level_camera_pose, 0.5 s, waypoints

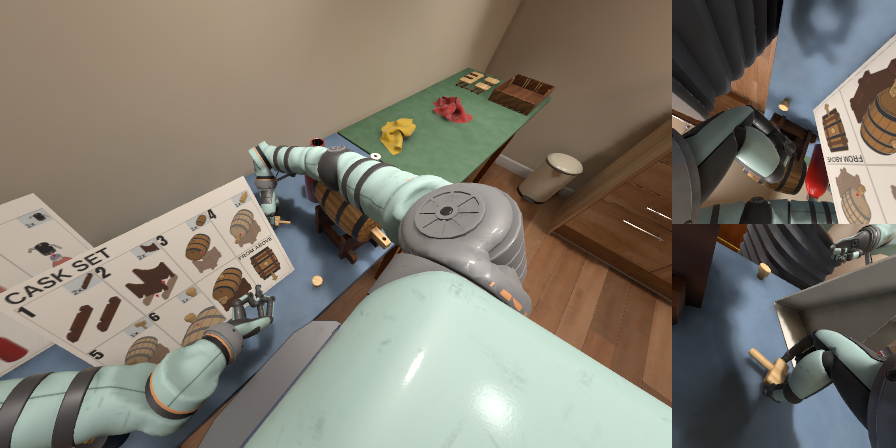R -166 599 437, 7 100 0, -4 0 -100, 21, tips 13 15 104, 13 62 105, 5 37 54. L -140 470 165, -12 18 98, -77 -64 2, 0, tips 18 -37 67, 15 -40 104, 5 -37 63. Base. Head -49 52. Camera 625, 4 81 59, 100 -5 0
R458650359507600500496500400021t500500500i500500500m500500500 L465618291488518598423436502000t500500500i500500500m500500500 B500500500 E500500

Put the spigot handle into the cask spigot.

R460628359484599498486496401007t501520496i502480495m500500499 L467619293483528594416446501000
